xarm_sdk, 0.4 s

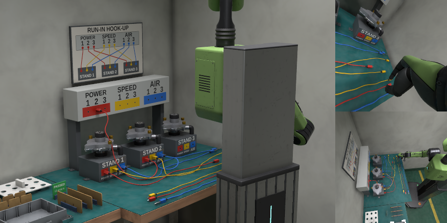R 375 -361 136, -5 -21 -98, 82 -56 8, 10, tips 15 29 124, 15 64 125, 7 43 74, -10 40 66. Base. Camera -1223 1184 733, 78 -58 -21, -60 -80 -1
arm.set_servo_cartesian([374.6, -361.0, 135.9, 175.5, 11.8, 54.5])
arm.set_gripper_position(86)
arm.move_thumb(15.1, 29.1, 124.1)
arm.move_index(15.5, 64.3, 124.9)
arm.move_middle(6.6, 43.4, 73.8)
arm.move_ring(-9.7, 40.3, 65.8)
base.move(0.0, 0.0, 0.0)

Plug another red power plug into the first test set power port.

arm.set_servo_cartesian([400.4, -358.8, 127.2, 175.7, 16.6, 67.3])
arm.set_gripper_position(89)
arm.move_thumb(15.5, 28.3, 124.5)
arm.move_index(15.4, 64.4, 124.9)
arm.move_middle(6.5, 43.6, 73.0)
arm.move_ring(-9.7, 39.9, 65.8)
